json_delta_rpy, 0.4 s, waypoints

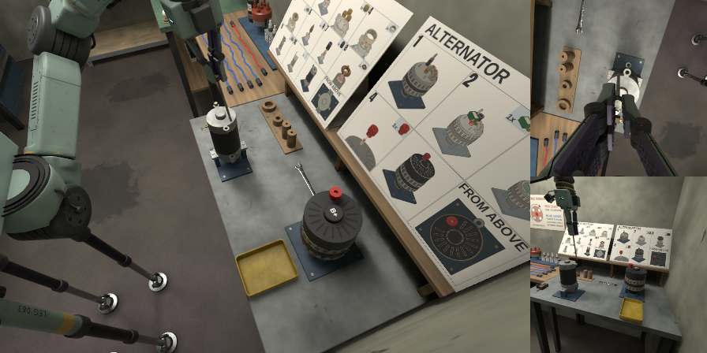R 628 108 344, 11 -4 -99, -96 -25 -9, 6. Base. Camera 562 -398 679, 17 54 -82, 93 -35 -4

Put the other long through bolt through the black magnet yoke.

{"arm": {"position": {"x": -17.9, "y": -1.6, "z": -9.7}, "rotation": {"roll": -1.3, "pitch": 1.2, "yaw": 9.5}, "grip": 0.00}, "base": {"forward": -0.1, "left": 0.0, "turn_left": 0.0}}
